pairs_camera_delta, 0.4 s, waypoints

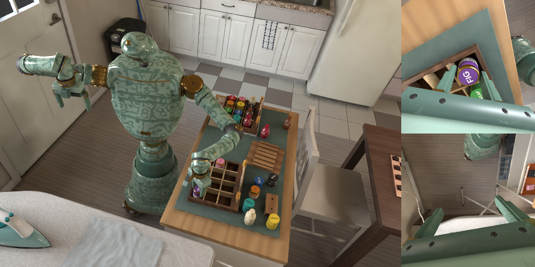R -548 -119 1227, -6 71 70, 99 12 -3, 110. L -10 255 1279, -6 70 71, -58 -60 55, 50. Base. Camera 1149, 6 -71 -70

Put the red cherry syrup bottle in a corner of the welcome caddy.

R: position x=+0 y=+0 z=+0 | L: position x=+0 y=-2 z=-1 rotation rx=+0.2 ry=+0.0 rz=+0.1 grip=+10 | base forward=+0 left=+0 turn_left=+0.0
